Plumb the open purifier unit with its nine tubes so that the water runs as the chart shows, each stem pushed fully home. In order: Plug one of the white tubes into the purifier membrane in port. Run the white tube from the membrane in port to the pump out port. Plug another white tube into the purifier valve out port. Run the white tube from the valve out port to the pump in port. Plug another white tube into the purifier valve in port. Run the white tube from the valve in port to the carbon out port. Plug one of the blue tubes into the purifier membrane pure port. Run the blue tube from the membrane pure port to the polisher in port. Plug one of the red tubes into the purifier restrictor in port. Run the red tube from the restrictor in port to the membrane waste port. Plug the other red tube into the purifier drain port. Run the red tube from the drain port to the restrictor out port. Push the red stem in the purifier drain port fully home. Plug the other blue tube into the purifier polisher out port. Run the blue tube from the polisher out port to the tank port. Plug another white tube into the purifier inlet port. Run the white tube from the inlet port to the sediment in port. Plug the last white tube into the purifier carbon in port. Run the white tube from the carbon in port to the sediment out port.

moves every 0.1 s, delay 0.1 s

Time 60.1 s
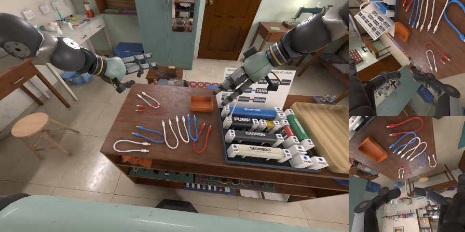C551 R550574347445579526449493414024t500479629i523602629m500520631r477603629e636537271 L464577360549567556427566484024t500522629i523397629m500480630r477398629e369539278 E506550

B474455452
R498499499 B477460457
B483471469
B491485482
hold
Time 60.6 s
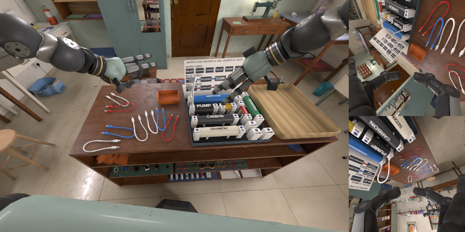C551 R548574349444578527449493414024t500479629i523602629m500520631r477603629e631537275 L461577361548567556426566485024t500522629i523397629m500480630r477398629e364540280 E506550

hold
hold
hold
hold
hold
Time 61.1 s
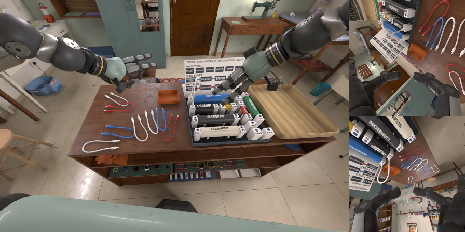C551 R549574348444579526449493414024t500479629i523602629m500520631r477603629e633537273 L462577360549567556426566485024t500522629i523397629m500480630r477398629e366539279 E506550

L500499499
hold
hold
L500502499499500501500
L501516498495500505500
